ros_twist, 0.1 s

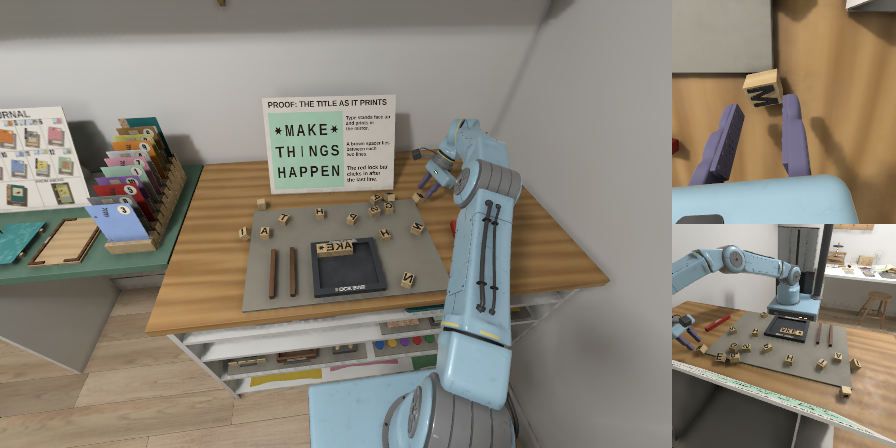R 696 -190 47, -8 47 -88, 98 18 1, 36. Camera 19 175 621, 68 -8 -72, -12 -99 0

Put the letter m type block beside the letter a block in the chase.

twist: {linear: {x: -0.003, y: 0.027, z: -0.051}, angular: {x: 0.00, y: 0.00, z: 0.00}}
gripper: {position: 0.036}
